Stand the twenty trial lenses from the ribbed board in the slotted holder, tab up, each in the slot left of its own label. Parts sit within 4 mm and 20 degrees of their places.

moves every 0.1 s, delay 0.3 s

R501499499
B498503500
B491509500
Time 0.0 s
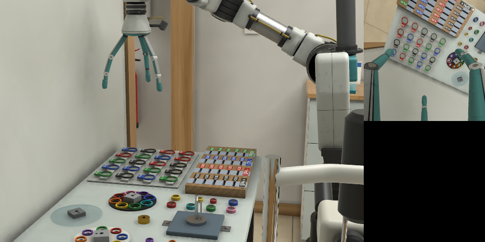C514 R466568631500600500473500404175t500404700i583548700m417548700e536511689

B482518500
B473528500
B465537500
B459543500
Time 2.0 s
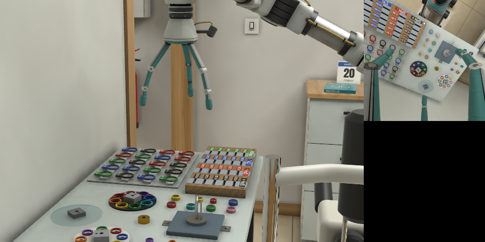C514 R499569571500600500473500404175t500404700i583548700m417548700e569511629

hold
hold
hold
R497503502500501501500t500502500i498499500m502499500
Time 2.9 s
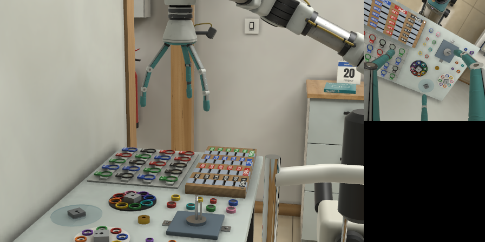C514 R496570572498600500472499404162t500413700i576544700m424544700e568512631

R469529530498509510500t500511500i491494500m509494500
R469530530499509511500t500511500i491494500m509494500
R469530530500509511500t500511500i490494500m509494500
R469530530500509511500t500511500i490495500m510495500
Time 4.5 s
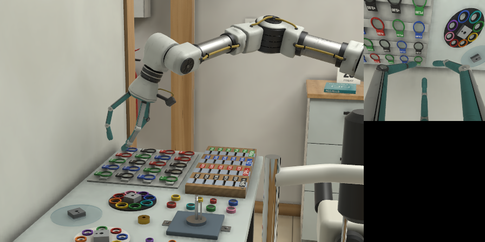C514 R453609611457590507442478421043t500473700i524514700m475515700e566535649

R471530511t500502500i498499500m502498500
R474527508t500505499i494496499m506496499
R480520504t500497501i503501501m498501501
R486514502
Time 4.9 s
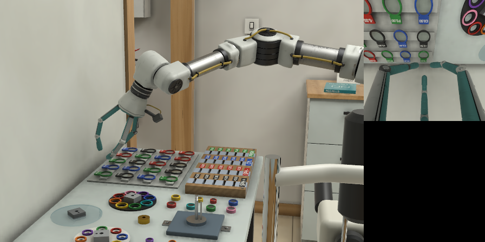C514 R442620618452587510440475424028t500480699i518510698m482510698e562544645

R492507501i503502501m497502501
R497503500
hold
hold
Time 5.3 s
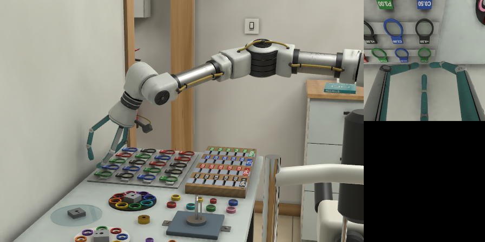C514 R436625619452587510439475424033t500477700i520511699m480511699e559551638

hold
hold
hold
R502497498e500498496
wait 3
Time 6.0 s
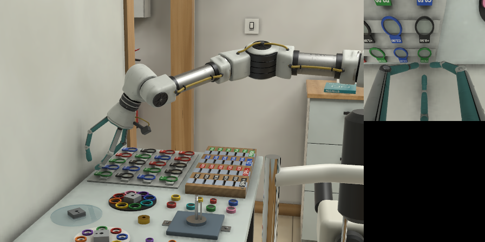C514 R435626619451587510439475424034t500477700i520512700m480511700e559551638

hold
hold
R502498498
R501500498
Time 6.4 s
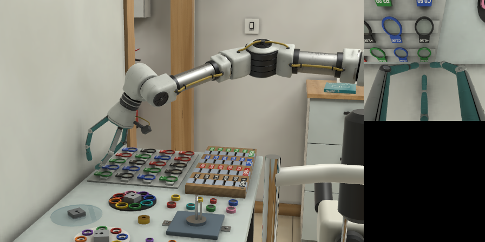C514 R436625619451587510439475424034t500477700i520512700m480511700e559550638

R500505499
R499511499
R498516500
R498516500
R499514500
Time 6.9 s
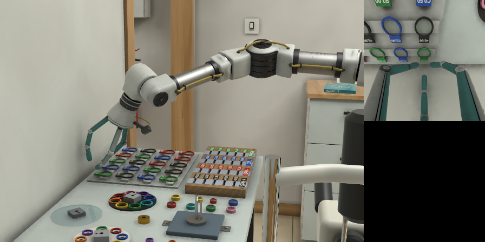C514 R435626619451587510439475424034t500477700i520512700m480511700e559551637

R500510499501500501500
R501505499
hold
hold
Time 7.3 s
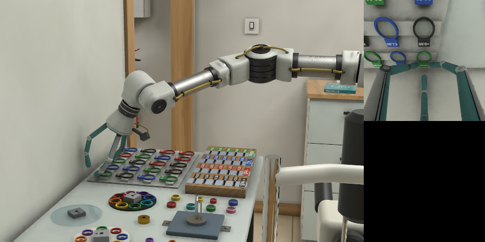C514 R434632619451587510439475424034t500477700i520512700m480511700e558555636

Rt500505500i496497500m504498500
Ri495497500m505497500
Rt500505500
Rt500504498i495497498m505497498
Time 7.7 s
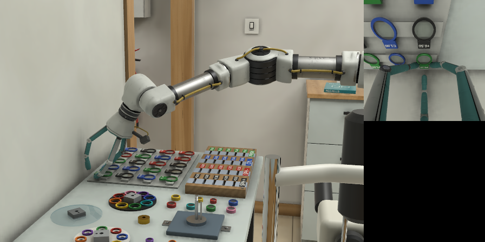C514 R434633619451586511440475424033t500477700i520512700m480511700e558555636

Ri495496497
Rt500505499i493494498m504498499
Ri495494499
Ri496494499m502499500
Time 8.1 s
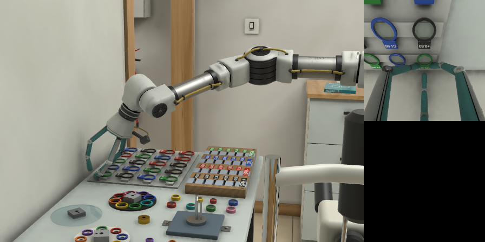C514 R434633619451586511440475424023t500481699i516511700m486508699e558555636

hold
hold
R503491500500500503500
R506484502501500505500t500504499i497494498m499500500
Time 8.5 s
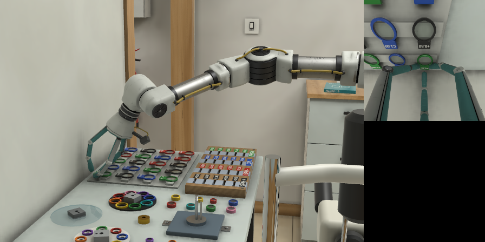C514 R434633619451586511440475424020t500482700i515511700m490506698e558555636

R517479509502500509500m499501500
R530481517502500510500e524477556
R545487526502500511500i496494498
R555491533501500509500t500505499i495493498m501499500
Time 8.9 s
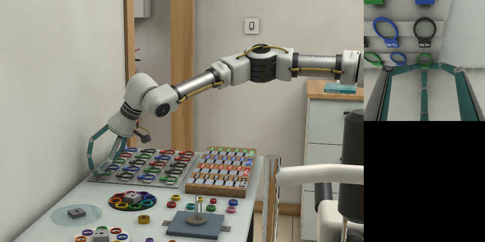C514 R435629620447584512441473424021t500482700i516511700m489506698e560552642

R561496537501499507500
R563497538501499506500
R563498539501499505500e553499561
R563498539501500505500e556500556
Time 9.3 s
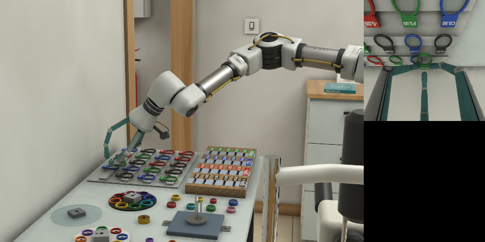C514 R450626630438577514444468424020t500482700i516510700m489506698e573546665

R563499539501500505500t500504498i496494498m499501500
R563499539501500505500t500504499i497495499
R562499539501500505500m498501500
R562499539501500505500i495494498m500499500
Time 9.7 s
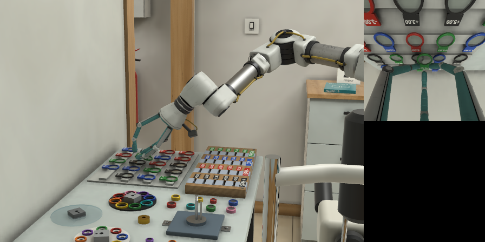C514 R470625644433573514446466423020t500482700i516510700m490506698e590546684

R559500536501500505500t500505499m501499500e567512534
R555501532501500505500
R547506521502500506500i495493498
R540512509502500506500
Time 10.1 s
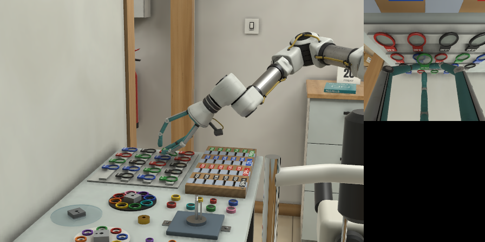C514 R489625657429569515448463423021t500482700i516510700m489506698e611550698

R529514500501500505500t500504498i496494498m499501500
R520512497t500504499
R513504497t500503499i496495499
R510497497t500504499i495494498m501500500
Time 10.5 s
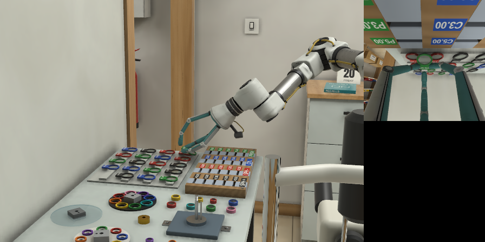C514 R502628663425564516451461422020t500482700i517510700m489506698e626555704

R508490497500500497500t500505499e508500502
R507487497499500494500e505496501
R507486497498500488500
R508485498496500483500
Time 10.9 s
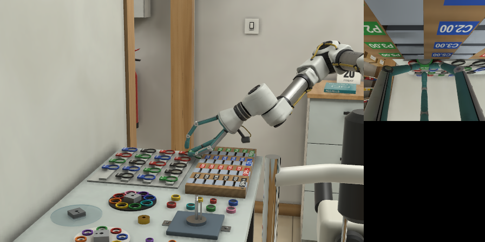C514 R506628662424563516451461422021t500482700i516510700m489506698e629557705

R508484497496500479500
R508485496495500477500
R509486496495500476500
R509487496495500476500
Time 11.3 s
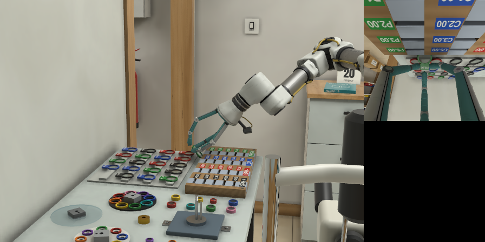C514 R509625662435575514445466423020t500482700i516510700m490506698e628551704

R511488496495500476500
R511489495495500477500m499500500e477472487
R512490495495500477500i496494498
R514491495495500478500
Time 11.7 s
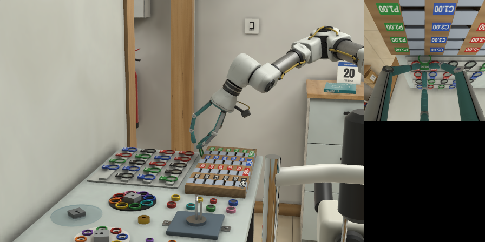C514 R513622661456589509438478424020t500482700i516510700m490506698e622542701

R523492495496500484500i495493498
R534494494m501500500
R548495494
R556495495e544508516
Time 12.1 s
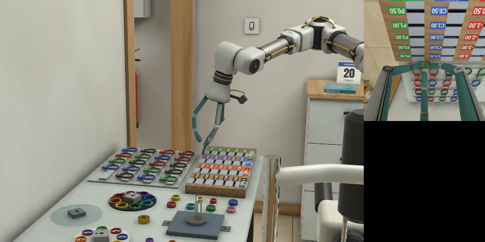C514 R518620660479598504434489425021t500482700i516510700m489506698e615535697

R558495495e547509515
R554496495e544508512
R543497495e535510509
R531498495e525508506
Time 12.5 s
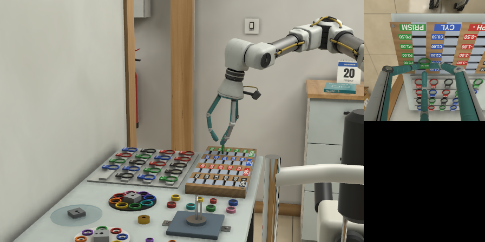C514 R535619658481598503434490425020t500482700i517510700m490506698e627536702

R518498496i495494498m499500500
hold
hold
hold
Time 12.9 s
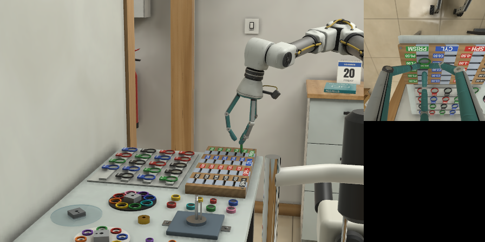C514 R546618657481598503434490425020t500482700i517510700m490506698e637539704

Rm501500500
hold
R501499500i495493498
R502500502501500502500
R502501504501501503500
R502502504
